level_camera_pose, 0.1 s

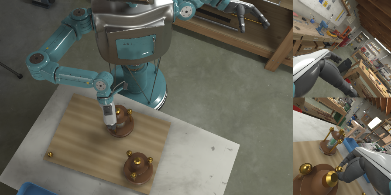R -141 1267 454, 0 100 0, 9 0 -100, 9, tips 15 29 124, 16 62 125, 7 44 63. L 410 937 720, 37 15 -92, -89 -23 -40, 96, tips 15 12 123, 21 -106 124, 4 -106 125. Camera 1437, 0 91 42, 100 0 0
R465817364500600500509500400009t500500500i500500500m500500500 L602734430537515408411477460096t500500500i500500500m500500500

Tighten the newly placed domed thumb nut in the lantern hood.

R465817364500600500509500400000t500502500i500498500
